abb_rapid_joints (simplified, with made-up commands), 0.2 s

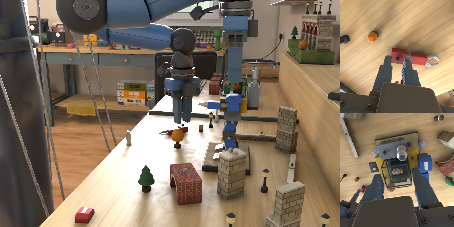R joints -30 13 99 0 -110 31, 453 2 1012, 3 2 -100, -1 -100 -2, 51. L joints -8 -19 102 0 -83 -39, 304 185 841, 0 0 -100, -73 -68 0, 20. Torso joints 832. Base. Camera 461 -747 1138, -19 94 -29, 98 20 0
T_ROB_R: MoveAbsJ [-30.3,12.6,99.4,-0.2,-109.9,30.6], v10, fine, tool0;
T_ROB_R: g_MoveTo 50.7;
T_ROB_L: MoveAbsJ [-8.0,-19.2,101.8,-0.2,-82.6,-38.8], v10, fine, tool0;
T_ROB_L: g_MoveTo 20.1;
Set_torso [832.4];
Set_base [0.0,0.0,0.0];

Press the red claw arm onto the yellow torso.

T_ROB_R: MoveAbsJ [-29.9,12.2,104.5,-0.2,-113.0,30.2], v150, fine, tool0;
T_ROB_L: MoveAbsJ [-8.0,-18.8,99.7,-0.2,-81.0,-38.3], v50, fine, tool0;
T_ROB_L: g_MoveTo 0.1;
Set_base [0.0,-0.1,0.0];
